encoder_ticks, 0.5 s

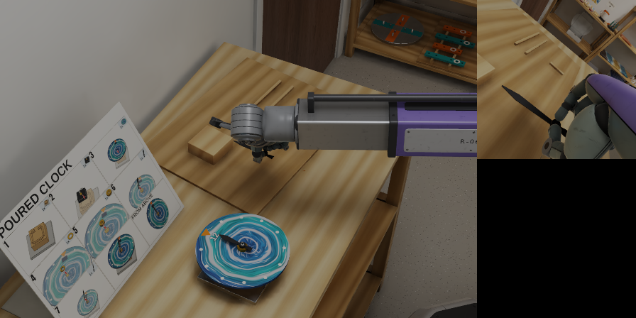R joints -9 85 160 -36 -100 114, 666 -15 106, 1 -3 -100, -27 -96 3, 0, tips 18 36 105, 19 57 104, 7 33 70, -7 29 64, -17 31 56. Torso joints 664. Base. Camera 390 1247 1369, 18 -69 -70, -96 -27 1
1944,3011,160,1643,910,3342,0,18,36,105,19,57,104,7,33,70,-7,29,64,-17,31,56,664,0,0,2048

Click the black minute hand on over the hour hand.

1794,3013,187,1683,843,3450,0,18,41,101,20,50,99,7,33,70,-8,29,63,-16,31,57,664,0,0,2048
